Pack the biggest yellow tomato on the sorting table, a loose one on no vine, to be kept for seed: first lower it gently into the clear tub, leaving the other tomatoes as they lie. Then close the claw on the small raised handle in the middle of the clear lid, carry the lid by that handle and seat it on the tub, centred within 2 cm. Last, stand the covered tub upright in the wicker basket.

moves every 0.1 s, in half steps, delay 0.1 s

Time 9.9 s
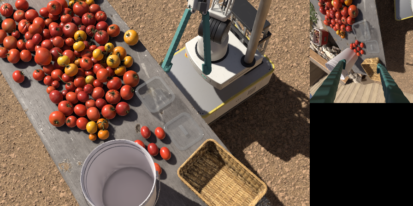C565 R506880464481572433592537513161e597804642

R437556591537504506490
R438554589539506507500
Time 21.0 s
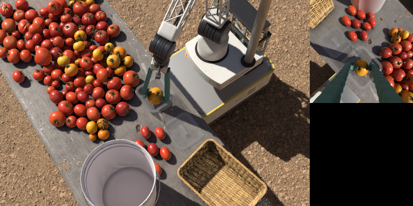C565 R470951468486599492404489527085e550786571

R514416491500498500500
R524426476494488498500
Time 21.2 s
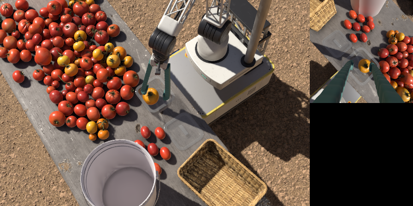C565 R471944468487599492404489527085e551786572

R533444460490476494500
R544466443484466491500
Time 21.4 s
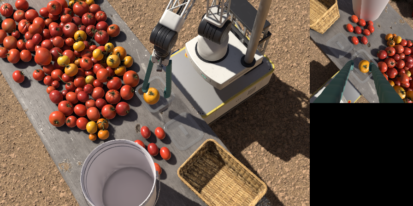C565 R474935464488599489403491522074e554786577

R555482431479458490500
R559494424477452490500
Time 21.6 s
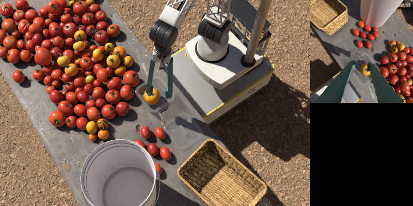C565 R478932460492598484401494513060e555786578

R561500418477452490500
R564502418478452489500
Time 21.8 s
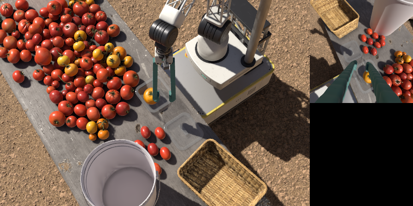C565 R486931450500596474400497491042e554786577

R563506419476452487500
R559514427475452486500
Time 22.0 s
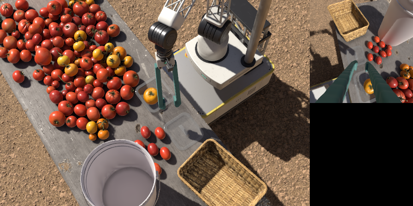C565 R492931441508594468403500474042e551786573

R552526434475454489500
R544544443479462490500
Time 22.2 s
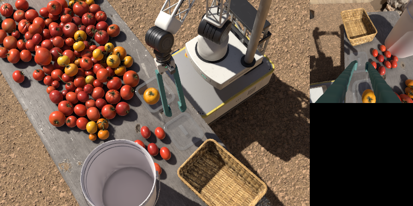C565 R499933434518591463409501458042e547786568

R536562452485474492500
R525582466491486495500
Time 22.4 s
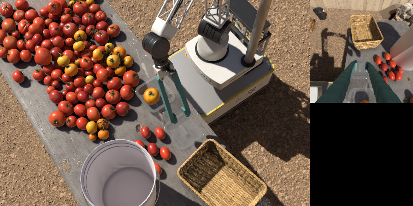C565 R503938428525588460415500447042e543787561

R516590482
R505578494
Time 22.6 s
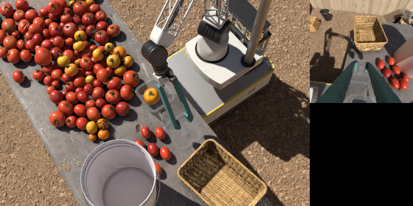C565 R505947424528587459418500443042e538788555

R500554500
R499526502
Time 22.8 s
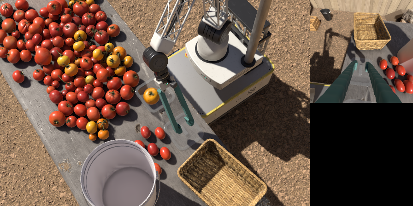C565 R506955424529587459418500443042e536788552

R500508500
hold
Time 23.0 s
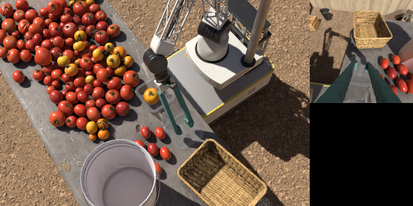C565 R506957424528586458417500444042e536788551

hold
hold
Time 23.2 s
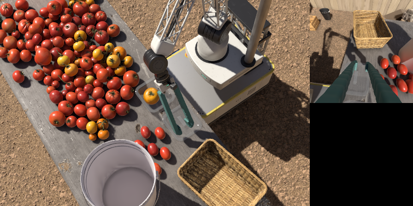C565 R506957424528587459417500444042e536788551

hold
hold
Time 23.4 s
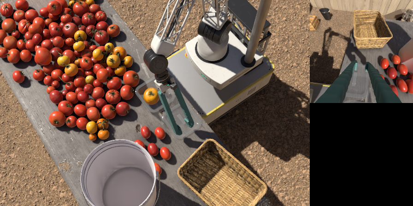C565 R506957424528587459417500444042e536788551

R500502521
R499504544
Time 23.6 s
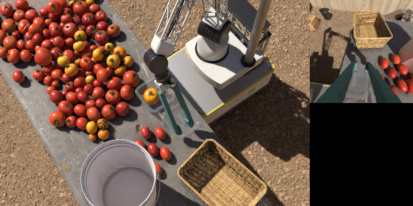C565 R506957424528587459417500444042e536788552

R496510563498502499500
R493520568500502500500
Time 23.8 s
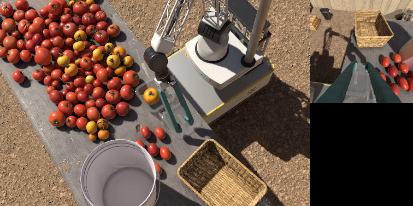C565 R506957428528586458417500444042e537788554

R498530548
R500536521
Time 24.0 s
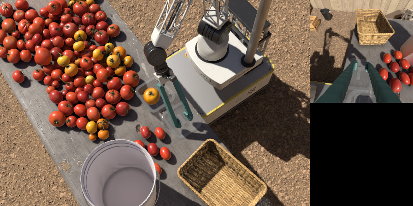C565 R505959436528586457417500445042e538787558

R500536503
R498526499
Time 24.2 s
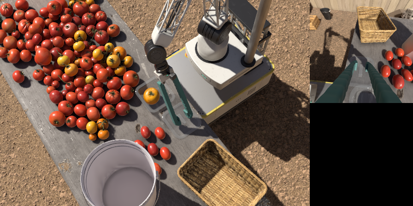C565 R505964438528586457417500445042e537788556

R500514500
hold
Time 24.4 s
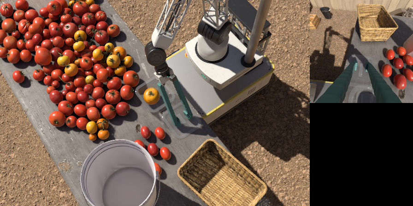C565 R505966438528586458417500444042e536788555

R500502500500500500490
R500502500500500500490
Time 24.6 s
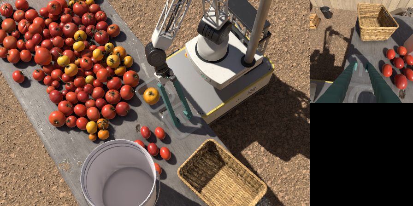C565 R505967438528586458417500444042e536788555

R500502500500500500490
hold
